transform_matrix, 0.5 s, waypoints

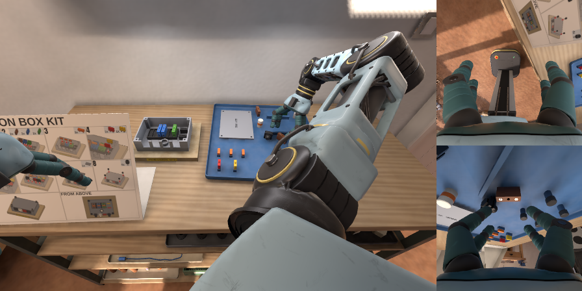R 169 -669 73, 17 40 -90, -92 39 0, 54, tips 19 -35 131, 19 35 131, -19 35 131, -19 -35 131. L 409 -53 266, 0 0 -100, 0 -100 0, 112, tips 19 66 131, 19 -66 131, -19 -66 131, -19 66 131. Base. Head -59 45. Camera 94 -73 543, 36 -60 -71, -86 -51 0
right matrix: -0.355 -0.919 0.172 0.169 -0.825 0.394 0.404 -0.669 -0.439 0.001 -0.898 0.073; gripper: 0.054; thumb: 0.019 -0.035 0.131; index: 0.019 0.035 0.131; middle: -0.019 0.035 0.131; ring: -0.019 -0.035 0.131
left matrix: 1.000 0.000 -0.002 0.409 0.000 -1.000 0.001 -0.053 -0.002 -0.001 -1.000 0.266; gripper: 0.112; thumb: 0.019 0.066 0.131; index: 0.019 -0.066 0.131; middle: -0.019 -0.066 0.131; ring: -0.019 0.066 0.131
base: 0.000 0.000 0.000
head: -1.031 0.786

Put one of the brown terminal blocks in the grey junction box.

right matrix: -0.346 -0.923 0.170 0.170 -0.831 0.385 0.401 -0.670 -0.435 -0.003 -0.900 0.043
left matrix: 1.000 0.000 -0.002 0.409 0.000 -1.000 0.002 -0.053 -0.002 -0.002 -1.000 0.266
